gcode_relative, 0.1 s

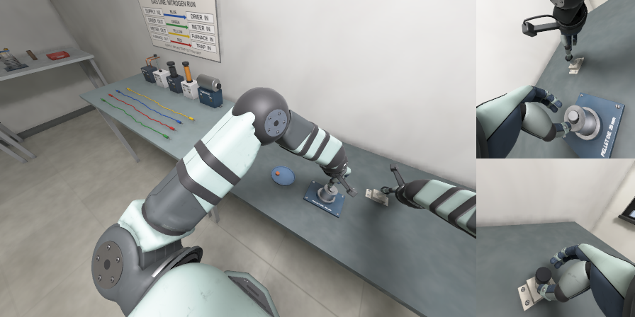R 708 -250 76, 43 29 -85, 54 -84 -1, 42, tips 13 12 104, 20 66 105, 6 66 105, -8 34 55. L 589 -57 108, 2 -4 -100, -92 39 -3, 29, tips 13 -19 104, 20 -60 105, 5 -61 105, -9 -34 55. Camera 121 44 610, 54 39 -75, 58 -81 0

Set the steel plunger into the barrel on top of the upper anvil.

T1 G91 G1 X1.9 Y2.2 Z-5.0 A0.0 B0.0 C0.0 S31.8
T1 M100 (thumb) 0.0 2.0 0.0
T1 M100 (index) 0.0 -1.0 0.0
T1 M100 (middle) 0.0 -2.0 0.0
T2 G91 G1 X0.4 Y-0.1 Z0.6 A0.0 B0.0 C0.0 S31.2
